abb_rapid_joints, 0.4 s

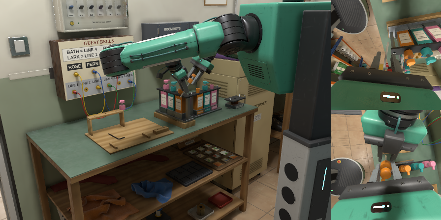R joints 65 7 -77 105 -119 72 -21, 462 201 262, 9 56 -83, 91 30 30, 31. L joints 58 68 -71 125 -96 63 142, 466 233 220, 11 -44 -89, 99 1 12, 30. Torso joints 751. Base. Camera -809 821 594, 88 -33 -32, -36 -93 -2
T_ROB_R: MoveAbsJ [64.8,6.6,-76.7,104.8,-119.4,71.5,-20.7], vmax, fine, tool0;
T_ROB_R: g_MoveTo 31.1;
T_ROB_L: MoveAbsJ [57.5,68.3,-70.5,125.4,-96.0,62.8,141.9], vmax, fine, tool0;
T_ROB_L: g_MoveTo 29.8;
Set_torso [751.3];
Set_base [0.0,0.0,0.0];

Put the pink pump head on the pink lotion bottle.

T_ROB_R: MoveAbsJ [70.4,6.3,-71.7,100.7,-111.6,81.2,-11.9], vmax, fine, tool0;
T_ROB_R: g_MoveTo 21.1;
T_ROB_L: MoveAbsJ [60.1,71.6,-67.8,125.5,-90.1,66.5,133.9], vmax, fine, tool0;
T_ROB_L: g_MoveTo 49.8;
Set_base [0.0,0.1,0.0];
